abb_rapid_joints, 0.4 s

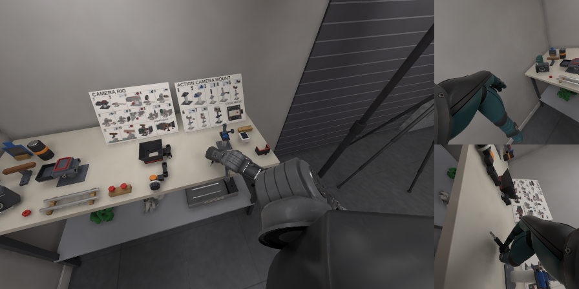R joints -44 6 46 126 8 -42 -12, 217 -642 885, -6 -60 -80, 94 -30 16, 9, tips 15 31 124, 15 64 126, 6 44 63, -10 42 56. L joints 79 24 -47 93 47 -94 48, 632 81 1276, 13 -15 -98, -99 5 -14, 96, tips 15 12 123, 21 -106 124, 4 -106 125, -13 -107 122. Torso joints 405. Base. Head -86 46. Camera 166 -80 1570, 5 -69 -72, -100 -7 0
T_ROB_R: MoveAbsJ [-43.9,6.2,46.3,125.6,7.7,-41.8,-12.5], vmax, fine, tool0;
T_ROB_R: g_MoveTo 8.8;
T_ROB_R: Set_thumb [15.1,30.6,124.4];
T_ROB_R: Set_index [15.0,64.5,125.5];
T_ROB_R: Set_middle [6.3,44.3,63.2];
T_ROB_R: Set_ring [-9.8,42.5,55.9];
T_ROB_L: MoveAbsJ [78.6,24.4,-47.2,93.3,46.7,-93.6,47.9], vmax, fine, tool0;
T_ROB_L: g_MoveTo 96.0;
T_ROB_L: Set_thumb [15.0,12.0,123.1];
T_ROB_L: Set_index [21.1,-105.6,124.2];
T_ROB_L: Set_middle [4.0,-106.2,125.3];
T_ROB_L: Set_ring [-12.6,-106.9,121.5];
Set_torso [404.9];
Set_base [0.0,0.0,0.0];
Set_head [-86.0,46.2];

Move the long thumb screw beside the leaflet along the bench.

T_ROB_R: MoveAbsJ [-43.3,5.7,45.6,124.3,6.6,-40.3,-12.6], vmax, fine, tool0;
T_ROB_R: g_MoveTo 0.0;
T_ROB_R: Set_thumb [16.9,50.0,118.4];
T_ROB_R: Set_index [18.1,45.7,119.5];
T_ROB_R: Set_middle [6.3,44.4,63.3];
T_ROB_R: Set_ring [-9.8,42.5,55.8];
Set_base [-0.1,0.0,0.0];
Set_head [-85.8,46.2];
